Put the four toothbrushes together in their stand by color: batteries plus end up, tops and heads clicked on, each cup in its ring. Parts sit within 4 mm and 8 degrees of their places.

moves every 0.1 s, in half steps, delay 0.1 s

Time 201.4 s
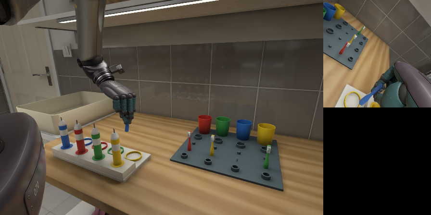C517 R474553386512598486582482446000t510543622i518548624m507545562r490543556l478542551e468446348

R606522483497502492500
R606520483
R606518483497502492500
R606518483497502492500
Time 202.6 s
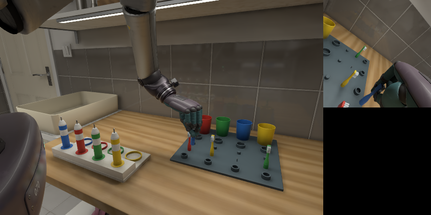C517 R524561379522596480578471444000t510543622i518548624m507545562r490543556l478542551e485454344

R608502484497502492500
R607502481497502492500
R604504482499502493500
R590510483498502495500
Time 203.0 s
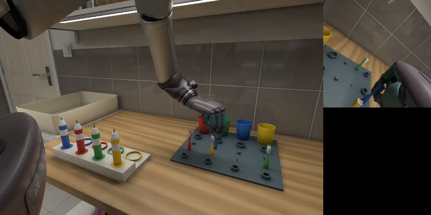C517 R542562377525594478576467444000t510543622i518548624m507545562r490543556l478542551e490459343

R571514487498502495500
R545522491
R522528494
R508524497
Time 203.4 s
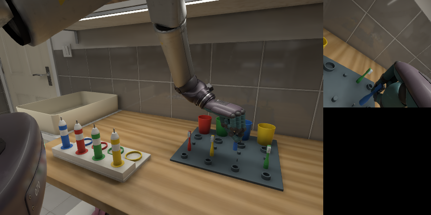C517 R553565375527593476574464444000t510543622i518548624m507545562r490543556l478542551e493464343

hold
hold
hold
hold
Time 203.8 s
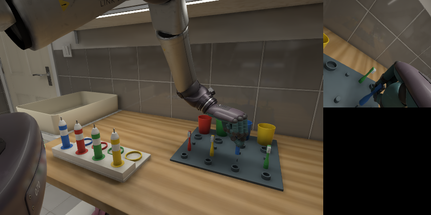C517 R554567375527593476574464444000t510543622i518548624m507545562r490543556l478542551e494466343

hold
hold
hold
R499496497
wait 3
R500508496503500499500
R502516495504500500500
R503522493
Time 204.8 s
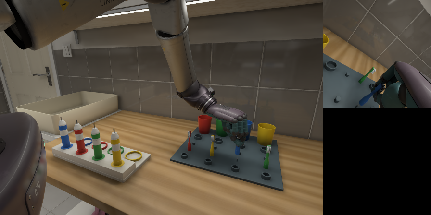C517 R554568375527593477574464443000t510543622i518548624m507545562r490543556l478542551e494466343

R502520495
R500516496
R499514497
hold
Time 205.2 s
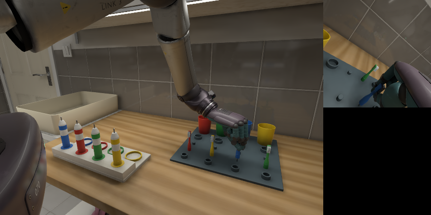C517 R554571375527594478574465443000t510543622i518548624m507545562r490543556l478542551e494468344

hold
hold
hold
R500502496
R500506496
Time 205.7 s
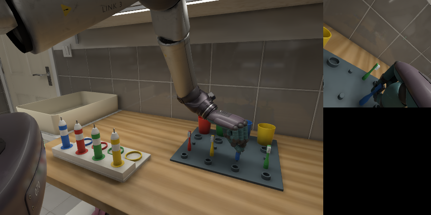C517 R554572375527594478574465443000t510543622i518548624m507545562r490543556l478542551e495469344

R500508496
R499510497
hold
hold
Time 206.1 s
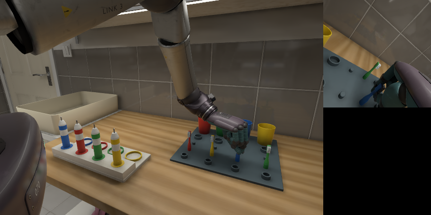C517 R554574374527594478574465443000t510543622i518548624m507545562r490543556l478542551e495470344

hold
hold
Rt506505499i501494497m500500501r500499501l500500501
Rt506495501i499506500m500499505r500498503l501498502
Rt505483503i497520502m499501508r500499505l501497505
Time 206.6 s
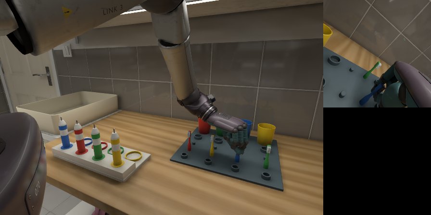C517 R554574375527594478574465443000t510542622i518548624m507545563r490543556l478541551e495470344

Rt505479503i497524502m499499509r500498506l501498507
Rm500499508r500499504
Rt500492500m500499504r500500502
Rm500500502r500500502l500500502
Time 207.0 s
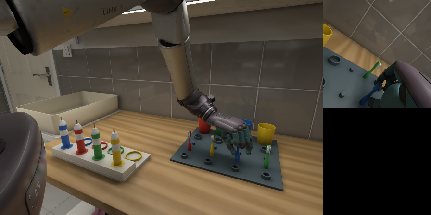C517 R554574375527594478574465443020t515522625i515571626m506543573r490541562l479539558e495470344

Rr500500502
Rr500500502
Rr500500502
hold
